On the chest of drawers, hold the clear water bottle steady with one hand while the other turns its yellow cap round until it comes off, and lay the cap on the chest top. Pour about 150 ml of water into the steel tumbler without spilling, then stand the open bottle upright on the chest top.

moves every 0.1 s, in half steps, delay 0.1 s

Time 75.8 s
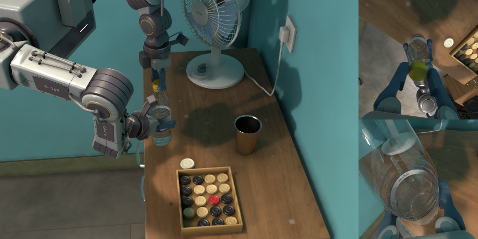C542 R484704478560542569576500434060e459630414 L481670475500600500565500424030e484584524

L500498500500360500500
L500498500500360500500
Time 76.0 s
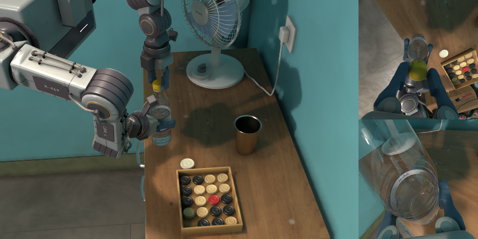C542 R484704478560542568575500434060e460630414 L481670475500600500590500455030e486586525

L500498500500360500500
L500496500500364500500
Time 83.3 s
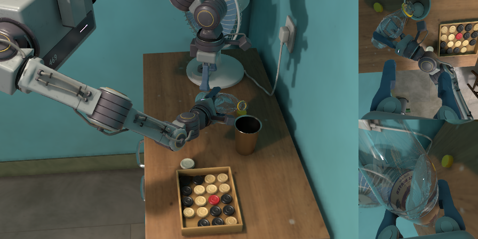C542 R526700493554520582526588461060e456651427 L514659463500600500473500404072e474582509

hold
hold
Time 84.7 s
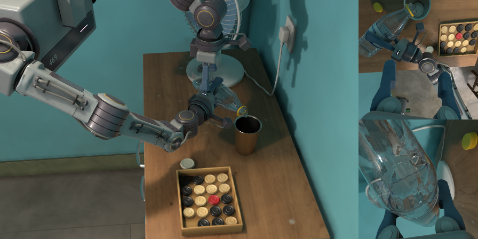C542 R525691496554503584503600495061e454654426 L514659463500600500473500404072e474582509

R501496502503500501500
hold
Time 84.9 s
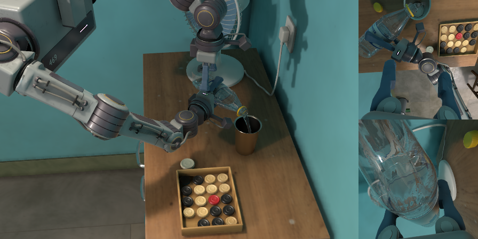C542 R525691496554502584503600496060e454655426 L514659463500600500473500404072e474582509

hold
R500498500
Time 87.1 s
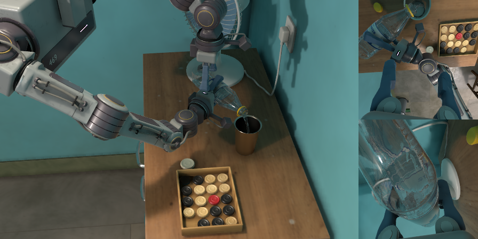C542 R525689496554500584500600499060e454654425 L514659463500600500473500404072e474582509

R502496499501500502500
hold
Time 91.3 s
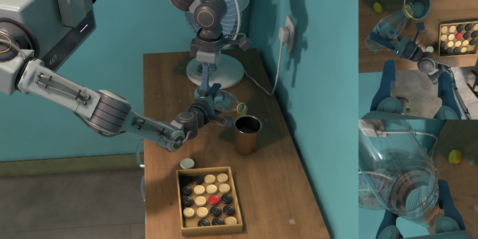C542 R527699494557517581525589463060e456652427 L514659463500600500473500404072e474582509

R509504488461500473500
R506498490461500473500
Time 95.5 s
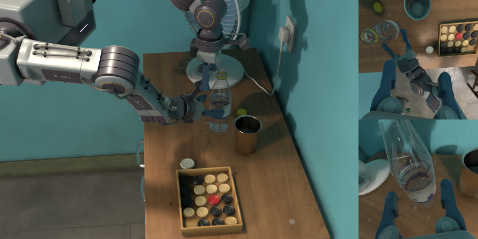C542 R516695483576539551556500417072e463622427 L514659463500600500473500404072e475582509

R446414463
R457418471e483418459
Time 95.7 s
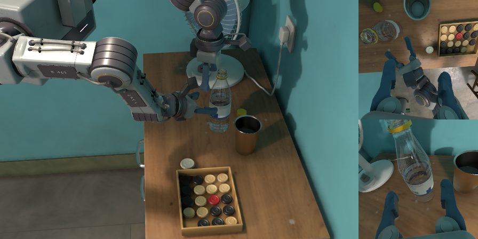C542 R512688480576539551556500417072e462615424 L514659463500600500473500404072e475582509

R468432479e483434468
R479454486
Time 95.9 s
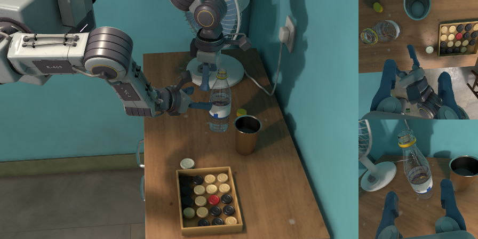C542 R509682478576540551556500417072e461609421 L514659463500600500473500404072e475582509

hold
hold
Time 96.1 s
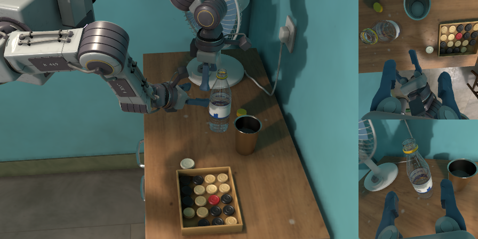C542 R509681478576539551556500417072e460606420 L514659463500600500473500404072e475582509

hold
hold
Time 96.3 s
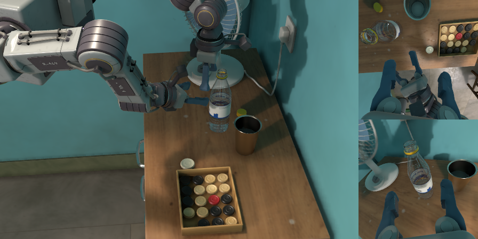C542 R508680478576539551556500417072e460606419 L514659463500600500473500404072e475582509

hold
hold
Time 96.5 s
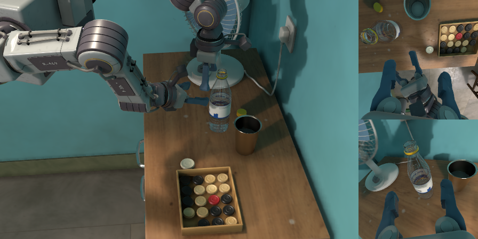C542 R508680478576539551556500417072e460606419 L514659463500600500473500404072e475582509

hold
hold
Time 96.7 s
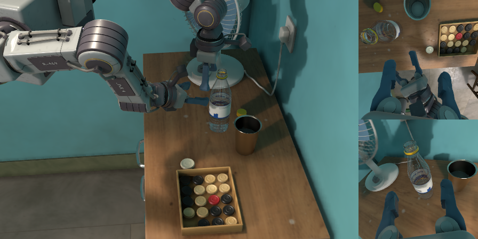C542 R508680478576539551556500417072e460606419 L514659463500600500473500404072e475582509

hold
hold
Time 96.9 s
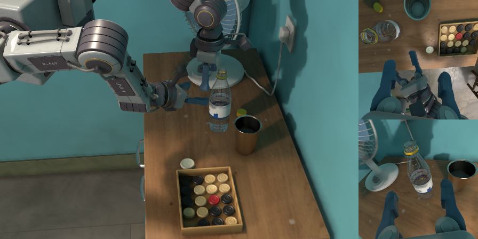C542 R508680478576539551556500417072e460606419 L514659463500600500473500404072e475582509

hold
hold
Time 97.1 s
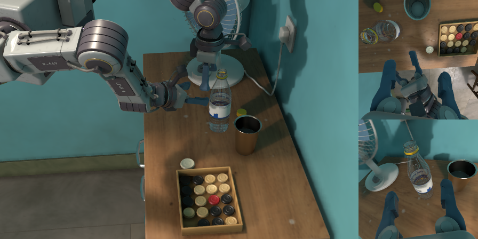C542 R508680478576539551556500417072e460606419 L514659463500600500473500404072e475582509

hold
hold
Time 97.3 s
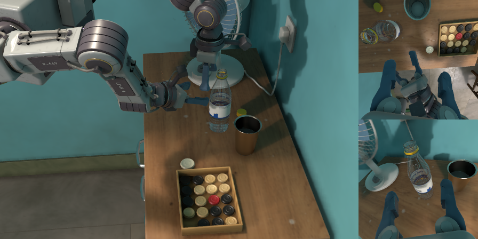C542 R508680478576539551556500417072e460606419 L514659463500600500473500404072e475582509

hold
hold
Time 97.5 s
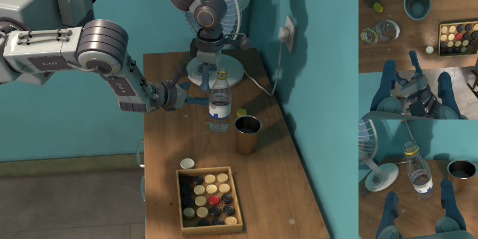C542 R508680478576539551556500417072e460606419 L514659463500600500473500404072e475582509

hold
hold
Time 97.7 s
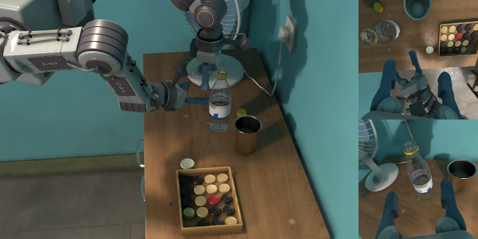C542 R508680478576539551556500417072e460606419 L514659463500600500473500404072e475582509

done
